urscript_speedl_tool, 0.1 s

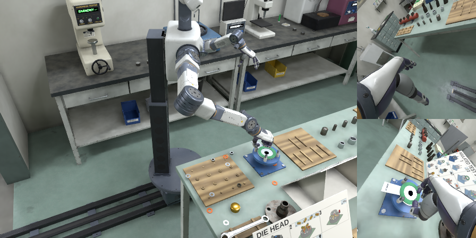R 416 983 1036, 5 100 2, 99 -6 15, 11, tips 18 28 106, 18 66 108, 6 43 74, -10 42 63, -22 39 58. L 466 891 1730, 0 100 0, -96 0 29, 96, tips 15 12 123, 21 -106 124, 4 -106 125, -13 -107 122, -28 -104 102. Base. Camera 1906, 0 61 79, 100 1 0

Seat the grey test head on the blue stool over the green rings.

speedl(in_tool([0.000, 0.000, 0.000, 0.00, 0.00, 0.00]), a=5) # right
rq_move(225) # right
set_thumb([0.000, 0.000, 0.000]) # right
set_index([0.000, 0.000, 0.000]) # right
set_middle([0.000, 0.000, 0.000]) # right
set_ring([0.000, -0.001, 0.014]) # right
set_little([0.000, 0.000, 0.000]) # right
speedl(in_tool([0.000, 0.000, 0.000, 0.00, 0.00, 0.00]), a=5) # left
rq_move(0) # left
set_thumb([0.000, 0.000, 0.000]) # left
set_index([0.000, 0.000, 0.000]) # left
set_middle([0.000, 0.000, 0.000]) # left
set_ring([0.000, 0.000, 0.000]) # left
set_little([0.000, 0.000, 0.000]) # left
set_base([0.000, 0.000, 0.00])
